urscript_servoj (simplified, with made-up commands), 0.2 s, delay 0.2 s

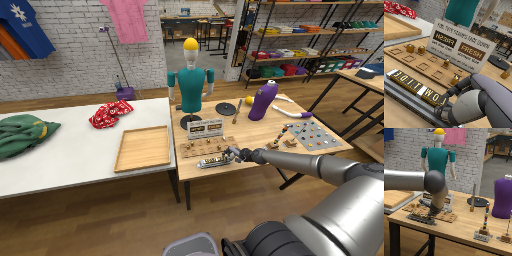R joints 145 80 -6 107 -39 -5 -17, 440 -296 39, 5 48 -88, 100 -9 1, 7, tips 13 27 104, 13 55 105, 6 37 53, -8 36 47. Torso joints 787. Camera 128 -24 661, 67 -19 -72, -27 -96 0
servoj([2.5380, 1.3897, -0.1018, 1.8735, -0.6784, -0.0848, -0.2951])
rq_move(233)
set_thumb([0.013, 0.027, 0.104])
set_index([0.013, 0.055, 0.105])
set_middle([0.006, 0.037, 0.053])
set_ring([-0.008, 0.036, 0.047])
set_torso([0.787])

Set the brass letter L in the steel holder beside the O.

rq_move(208)
set_thumb([0.013, 0.020, 0.104])
set_index([0.013, 0.061, 0.105])
set_middle([0.006, 0.037, 0.055])
set_ring([-0.008, 0.035, 0.048])
